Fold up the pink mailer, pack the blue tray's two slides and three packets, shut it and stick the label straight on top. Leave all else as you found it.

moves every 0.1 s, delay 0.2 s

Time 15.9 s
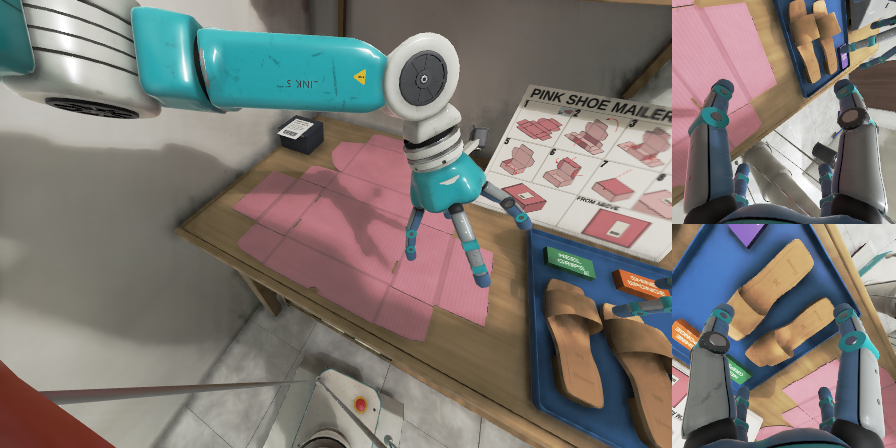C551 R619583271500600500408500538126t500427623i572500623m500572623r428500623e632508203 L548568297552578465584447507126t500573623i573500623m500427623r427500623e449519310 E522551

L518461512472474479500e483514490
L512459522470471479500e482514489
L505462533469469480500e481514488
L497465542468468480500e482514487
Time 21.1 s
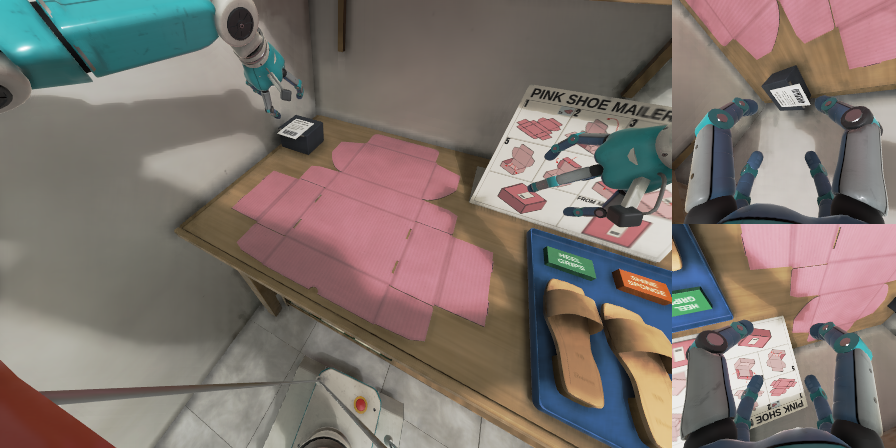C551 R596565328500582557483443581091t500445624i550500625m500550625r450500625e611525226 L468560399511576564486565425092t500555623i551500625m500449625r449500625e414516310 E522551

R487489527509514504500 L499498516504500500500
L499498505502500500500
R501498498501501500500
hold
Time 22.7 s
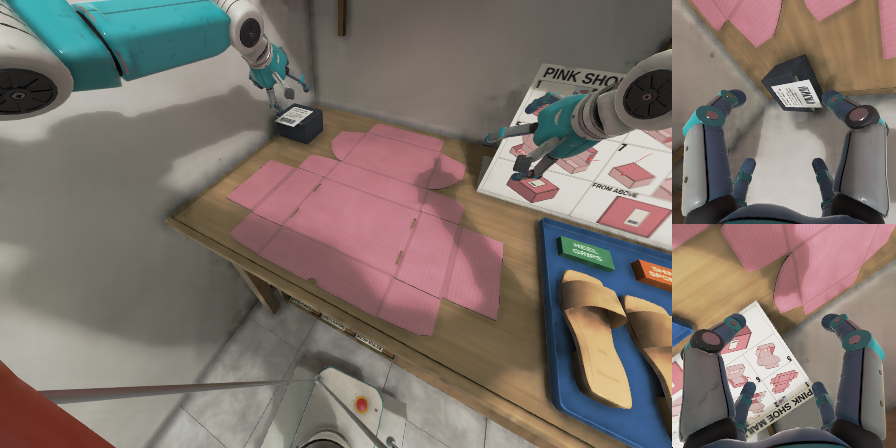C551 R589561345512571569513429570105t500440623i559500623m500559623r441500623e593531237 L467561410512571569487571430106t500559623i559500623m500441623r441500623e423517312 E522551

R500518499e497522500 L500519499e502523499
R500519499e497522500 L499519500e502523499
R499519500e497522500 L499519500e502523499
R499519499e497522500 L500519499e502524499
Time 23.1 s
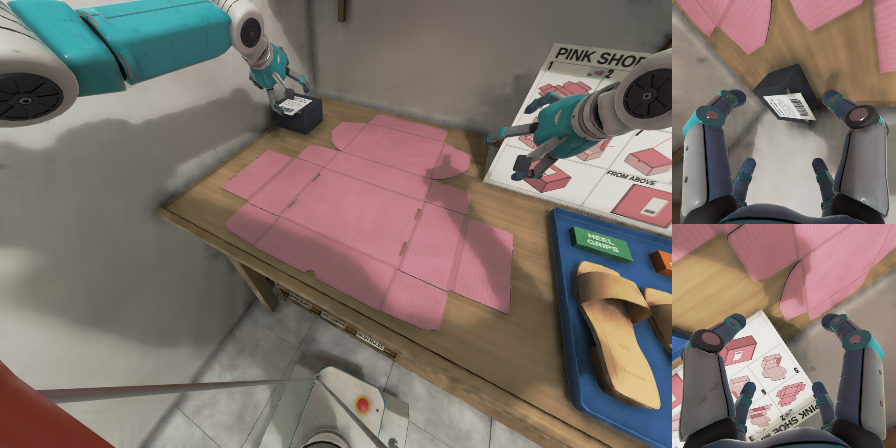C551 R589561345512571569513429570105t500440623i559500623m500559623r441500623e592531237 L467561410512571569487570430106t500559623i559500623m500441623r441500623e424518311 E522551

R500519499e498522500 L500519499e502524498
R500519499e498522500 L500519499e502524498
R500519499e497522500 L499519499e501524498
R500518499e496522500 L499518499e502523498
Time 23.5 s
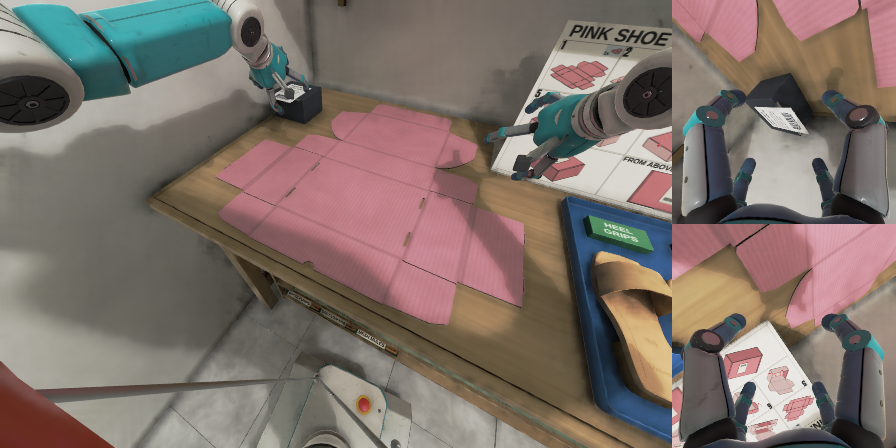C551 R589561345512571570513429570105t500440623i559500623m500559623r441500623e591532237 L467561410512571569487571430106t500559623i559500623m500441623r441500623e425519310 E522551

R500516499e497522500 L500515499e502523498
R499511499e498520501 L500510499e501522499
Re497512501 Le501513499
R500498500
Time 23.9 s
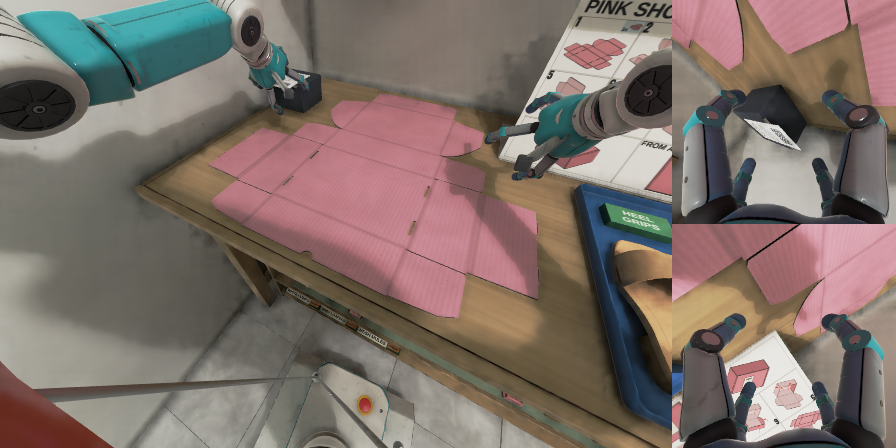C551 R589561345512571569513429570105t500440623i559500623m500559623r441500623e590533237 L467561410512571569487571430106t500559623i559500623m500441623r441500623e425521310 E522551

hold
L500500499
hold
R500500499 L500500500
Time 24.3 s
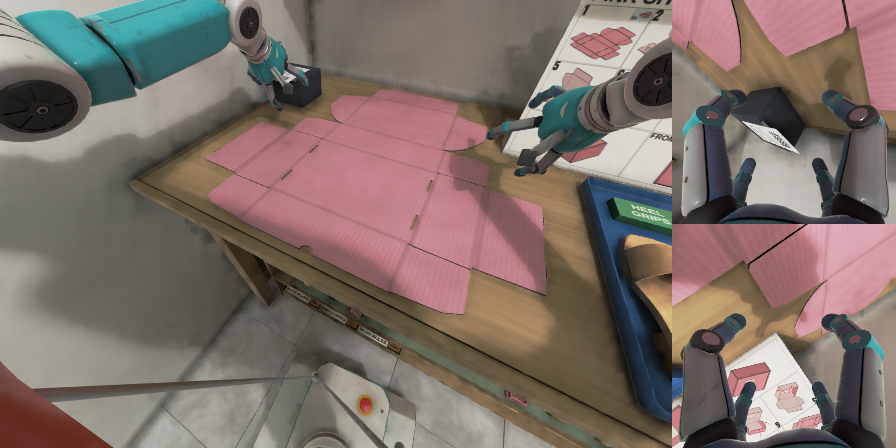C551 R589559345512571570513429570105t500440623i559500623m500559623r441500623e589533237 L467559410512571569487571430106t500559623i559500623m500441623r441500623e426521309 E522551

R501507501 L501507501
R502517504 L503516503500500499500
R502519503 L502519502
R500515500 L501515500
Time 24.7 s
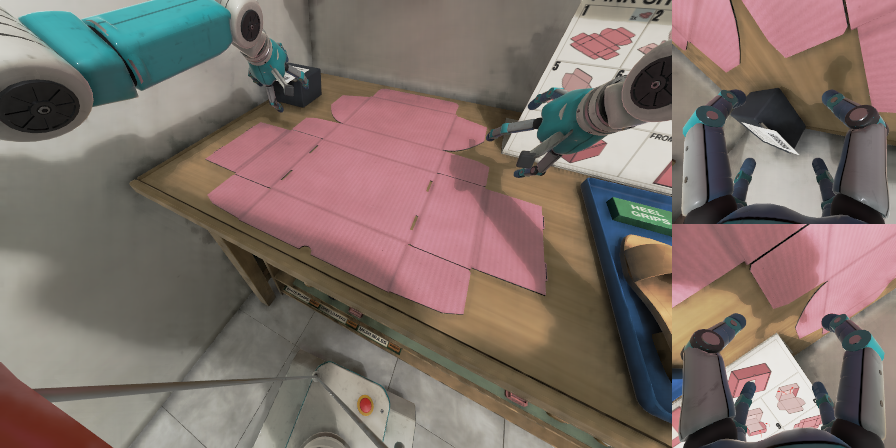C551 R589560346512571569513429570105t500440623i559500623m500559623r441500623e589533237 L468560410512571570487571430106t500559623i559500623m500441623r441500623e427521310 E522551

R499508498 L499508498
hold
hold
hold
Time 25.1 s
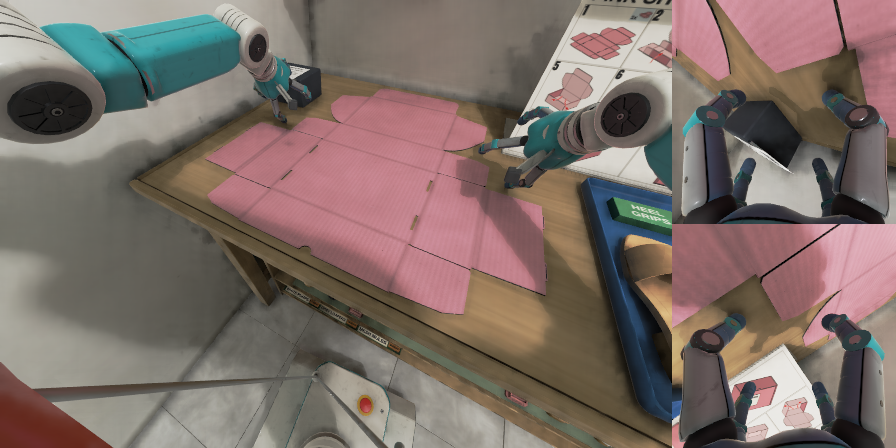C551 R590567346512571569512429570105t500440623i559500623m500559623r441500623e588533237 L468567411513571569487571430106t500559623i559500623m500441623r441500623e429522309 E522551

hold
hold
R500497499
hold
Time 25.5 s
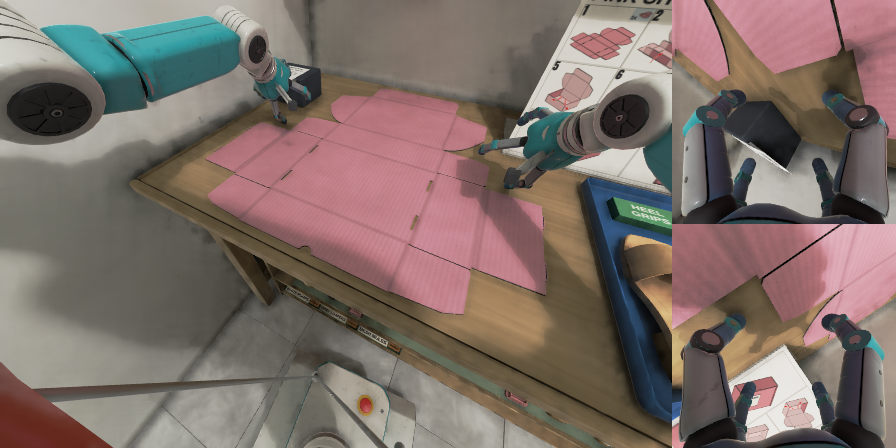C551 R589567346512571569513429570105t500440623i559500623m500559623r441500623e588533237 L468567411513571569487571430106t500559623i559500623m500441623r441500623e429522309 E522551

hold
hold
hold
R499499500 L500499499
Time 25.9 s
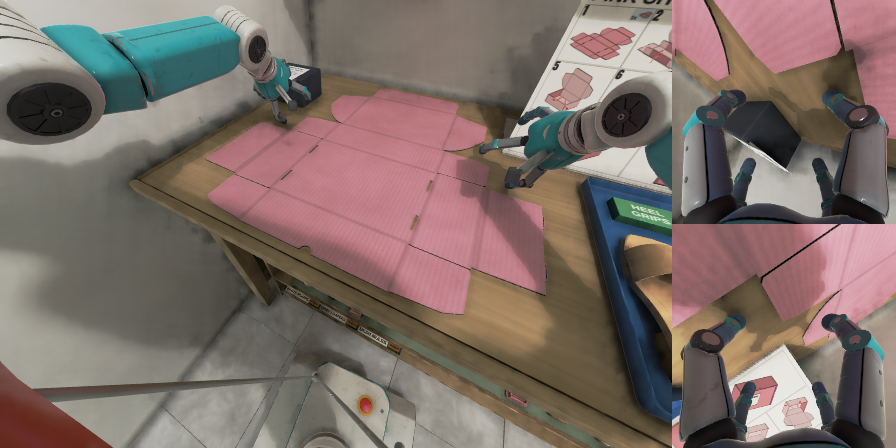C551 R590567346512571569513429570105t500440623i559500623m500559623r441500623e588533237 L468567411513571569487571430106t500559623i559500623m500441623r441500623e429522309 E522551

R499500500 L500500499
R499500499 L500501499
R498501495 L498501496
R493501486 L493500486
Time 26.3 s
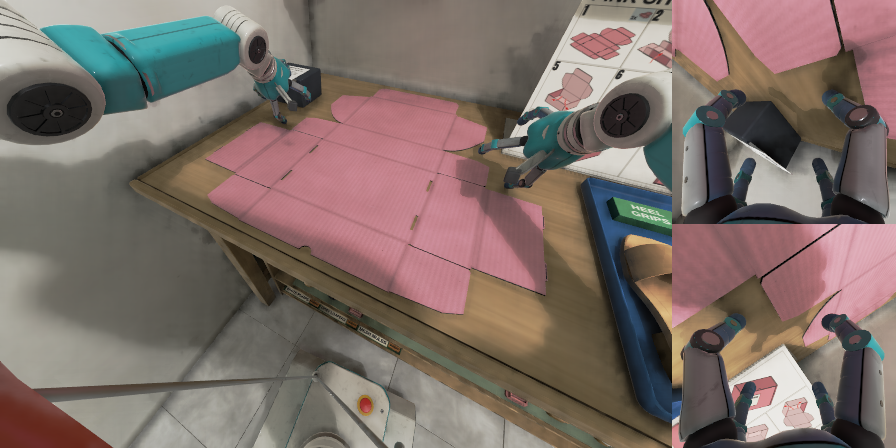C551 R589567346512571570513429570105t500440623i559500623m500559623r441500623e588533237 L468568411513571569487571430106t500559623i559500623m500441623r441500623e429522309 E522551

R488500478 L487501478
R486500474 L485500475
R487501475 L486500474t500503500
R487501475 L487500475
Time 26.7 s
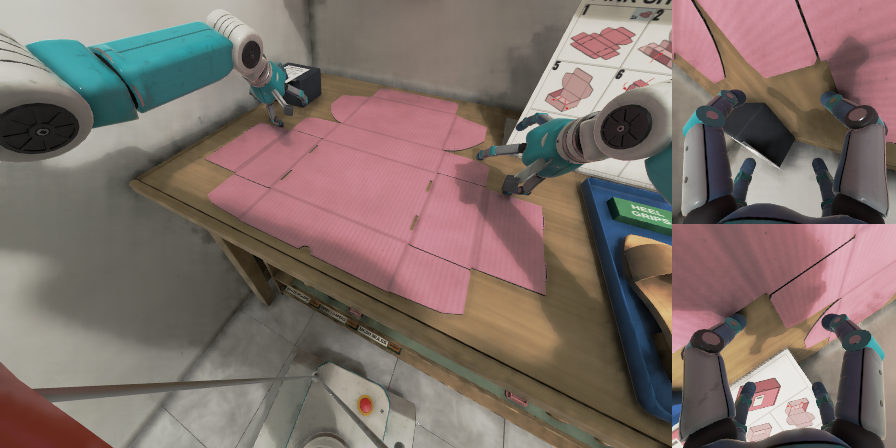C551 R587568341512571570513429570104t500442624i559500623m500559623r441500623e587536232 L465568406513571569487571430104t500557623i559500623m500441623r441500623e424525305 E522551

R486501474t500496499 L486501475t500504500
R487501474 L486501474t500505499
R487501475t500494499 L486501474t500506499
R487501475t500494499 L486501475
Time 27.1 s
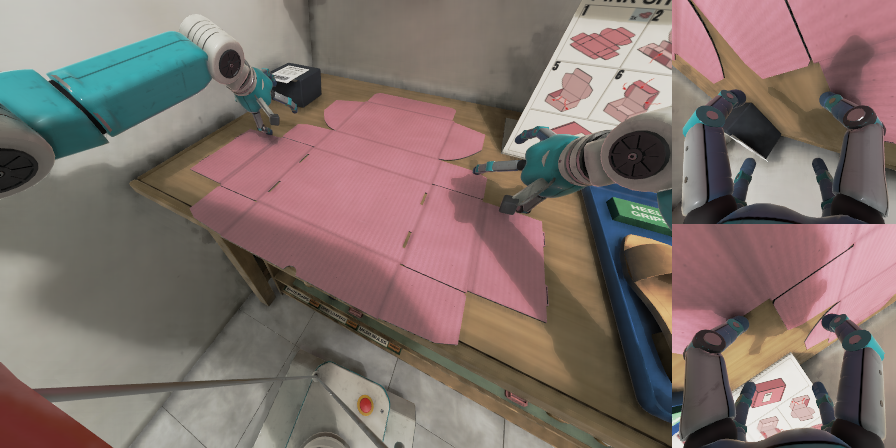C551 R581568331512571570513429570102t500444624i559500623m500559623r441500623e585541223 L460568395513571569487571430103t500557624i559500623m500441623r441500623e415531297 E522551

R489500479 L488501478t500506499
R494500488t500493499 L493501487
Lt500507499
R500501500t500494499
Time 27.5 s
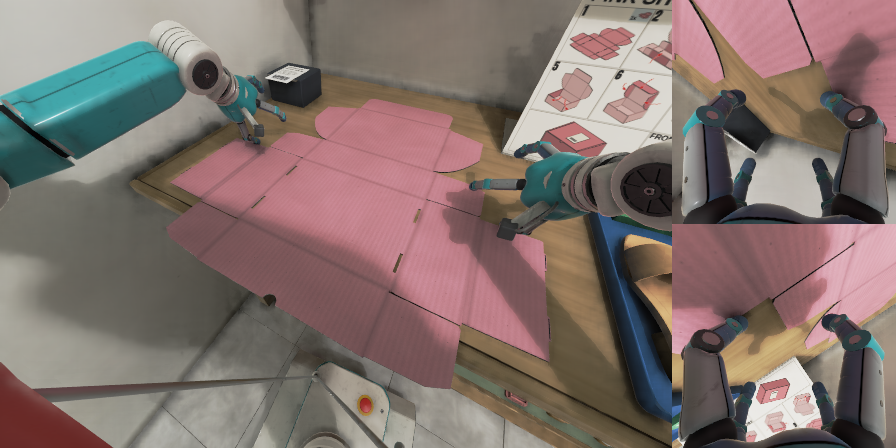C551 R576568321512571570513429570103t500442623i559500623m500559623r441500623e582545214 L455568385513571569487571430104t500558623i559500623m500441623r441500623e407534288 E522551

Lt500507499
R498496500500499499500t500487498i507500500m500507500r493500500 L500497498t500514498i506500500m500494500r494500500
R493482499499497498500t500485498 L500485493499500501500t500515498i507500500m500493500r493500500
R488474499497491497500t500486498 L501478485498501501500t500514497
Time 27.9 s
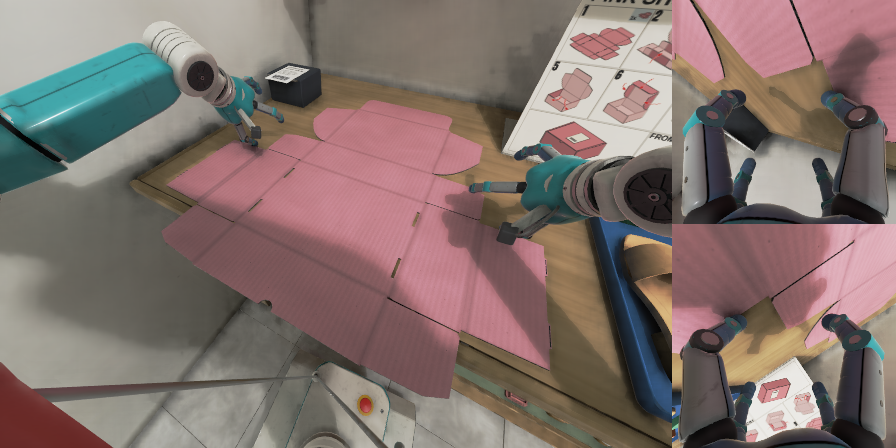C551 R575568320512571570513429570104t500442623i559500623m500559623r441500623e582545213 L454568384513571569487571430105t500558623i559500623m500441623r441500623e407534288 E522551

R484482499494481493500t500497500 L502481476496502501500t500505499
R481494499492474490500t500505502 L503490469493503502500t500496501
R477500499491471490500t500507502 L505497465492504503500t500493502
R475501498490470490500t500505501 L505501461491505504500
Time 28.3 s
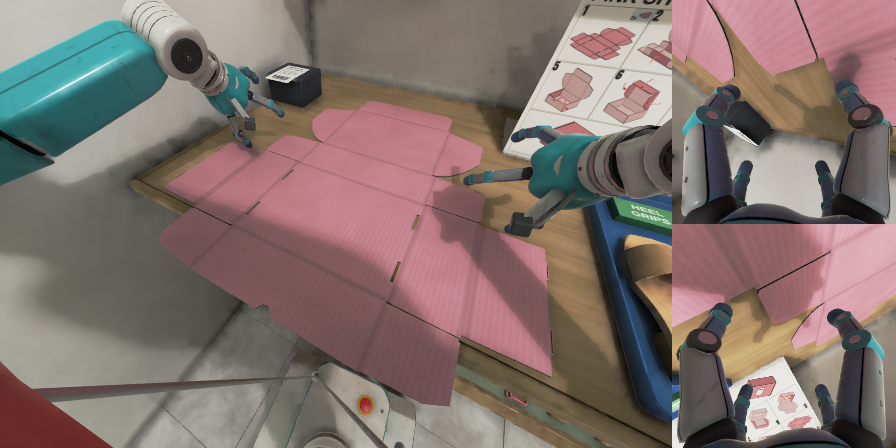C551 R571561319506574567498433574126t500426621i566500623m500566623r434500623e586543217 L455562378513573567485568428126t500573621i566500623m500434623r434500623e404534286 E522551

R474502498490471489500 L505502459491505503500
R474502498490471489500 L504502458491504503500
R474502499491471490500 L505502458491504503500
R474502499491471490500 L505503459490505503500
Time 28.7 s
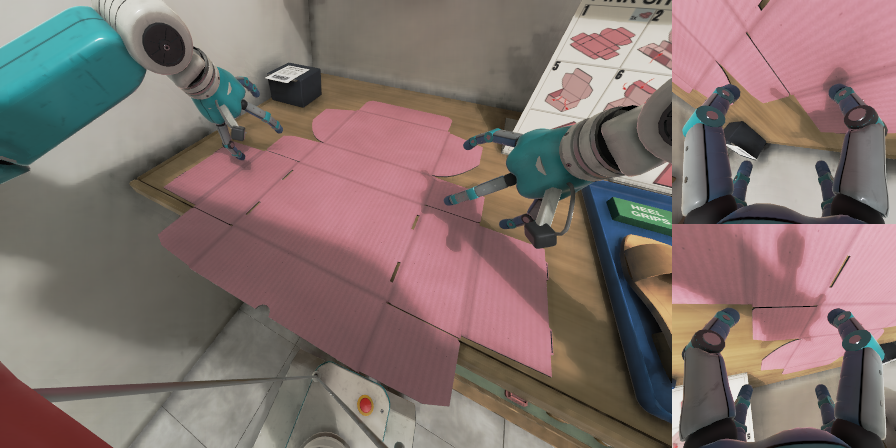C551 R560562319492583556456447572119t500433623i566500623m500566623r434500623e593537225 L457562362513582556477558421120t500567623i566500623m500434623r434500623e400534281 E522551

R474502498490471490500 L505503459490505503500
R473502498490470490500 L505502458491504503500
R473502499491471490500 L505502459491504503500
R473502499491471489500 L505503459491505503500
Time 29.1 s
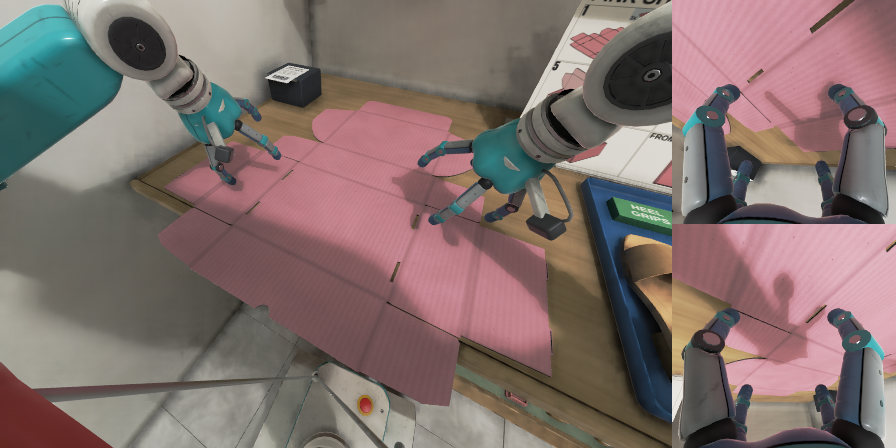C551 R548564318485591538421466551119t500434623i566500623m500566623r434500623e595530238 L459564343513589543470545416120t500567623i566500623m500434623r434500623e398536277 E522551

R472501499490471489500 L504503458491505503500
R473502499490471490500 L504503459491504504500
R474502499491471490500 L505503459490504504500
R476506498492473490500 L505503459490505503500
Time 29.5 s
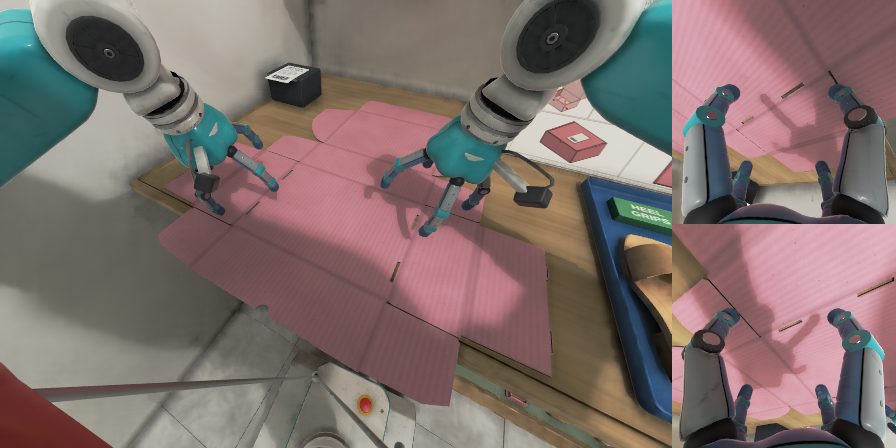C551 R537565317488598518402485515119t500434623i566500623m500566623r434500623e589521251 L461566325511595530462532413120t500567623i566500623m500434623r434500623e397537271 E522551

R479513498493478492500 L505502459491505503500
R485516499495485495500 L504502465493503503500
R493510499498493497500 L502501481496502501500
L501499494498501500500
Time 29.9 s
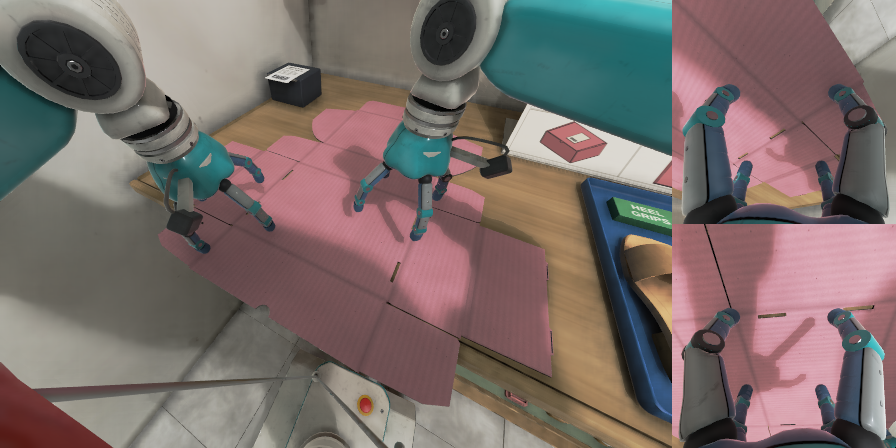C551 R527569316498600502403498477119t500434623i566500623m500566623r434500623e577514261 L463567307508598516455518413120t500567623i566500623m500434623r434500623e399539267 E522551

hold
hold
R498508499 L495507490504499498500
R496516499 L490513482507499497500
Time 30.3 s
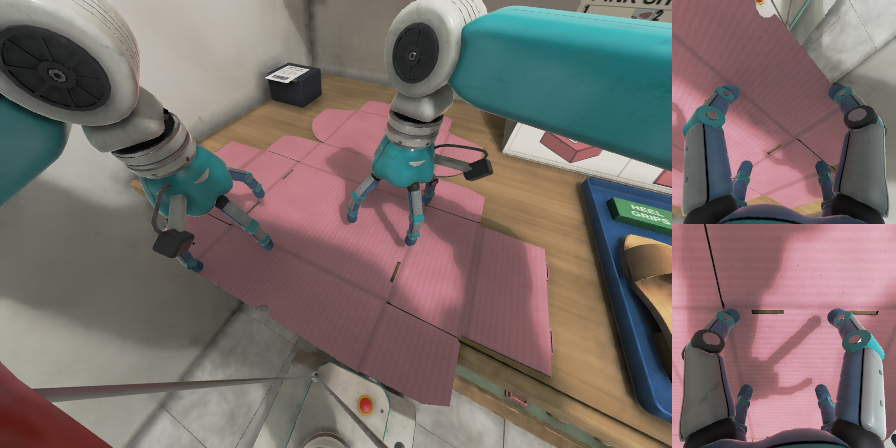C551 R525572316500600500404501471119t500434623i566500623m500566623r434500623e573514262 L464568302507599512453514413120t500567623i566500623m500434623r434500623e399540266 E522551

R497512498500499500500 L491509484505500497500
R499504499
L500499500500500500500
hold
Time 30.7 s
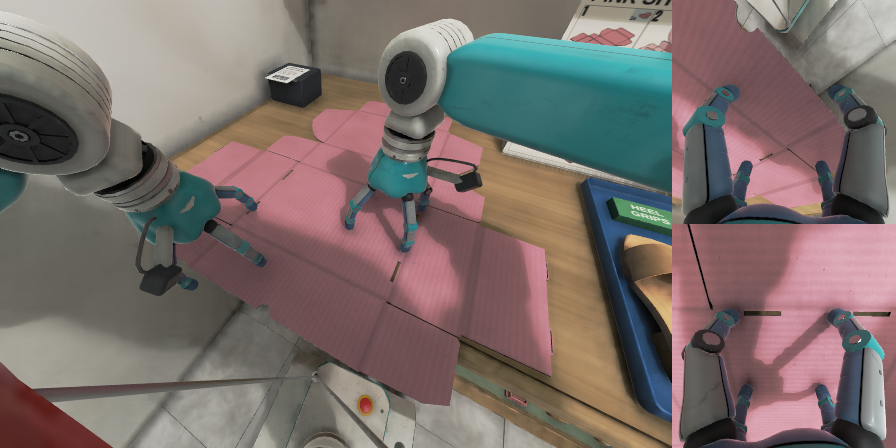C551 R524577316500600500404501471119t500434623i566500623m500566623r434500623e572515262 L461571297510598519454521414120t500567623i566500623m500434623r434500623e393539258 E522551

hold
R500501499
R500504499
R500506499
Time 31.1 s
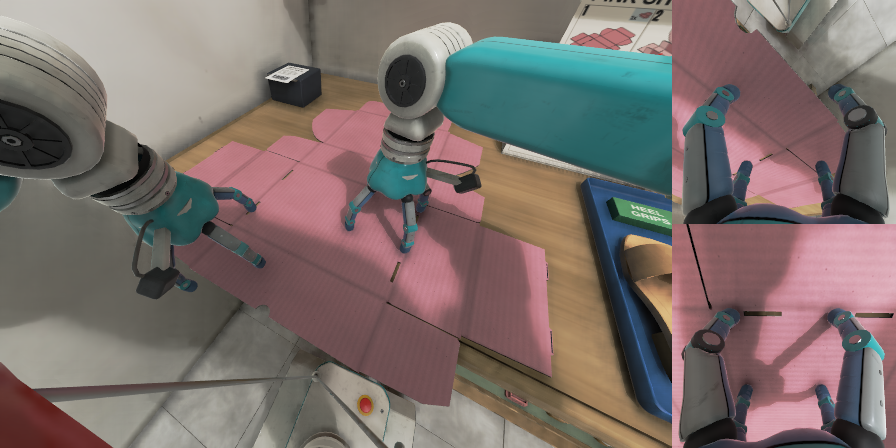C551 R524577316500600500404500470119t500434623i566500623m500566623r434500623e571515261 L461571297510598519454521414120t500567623i566500623m500434623r434500623e393538257 E522551

R500508499
hold
R500508499
Rt500501500
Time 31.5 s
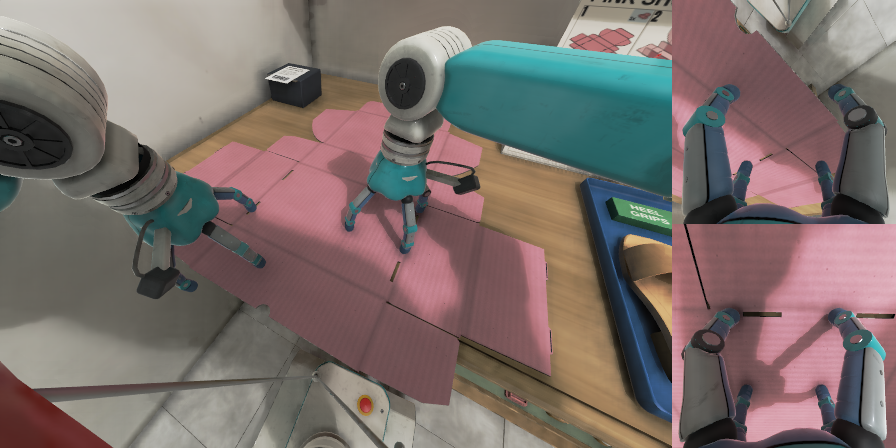C551 R524578316500600500405500470119t500433623i566500623m500566623r434500623e571516262 L461571297510598519454521414120t500567623i566500623m500434623r434500623e393538257 E522551

hold
R500509499
R500511499
R500513499i499500501
R500514498i498500501r499500500
R500515498
Rt500501501
Ri497500501r498500500
Rm500499501
Ri496500502
Rm500498501r498500500 L500501502501500500500
L501510503505500497500
R500516498r498500500 L502518504508500495500
